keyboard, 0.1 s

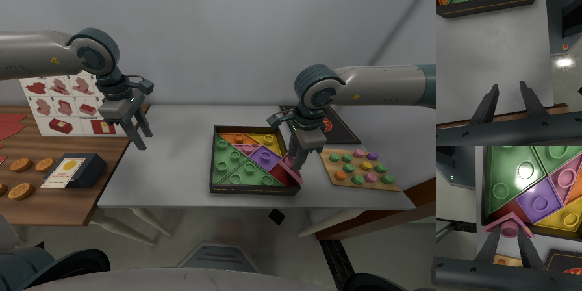R 254 400 284, 21 98 -1, 2 1 100, 40. L -247 356 336, 0 100 0, -4 0 -100, 49. Base. Camera 1287, 0 75 66, 100 0 0

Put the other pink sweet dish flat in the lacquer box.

R> a5 f1 l4 x16
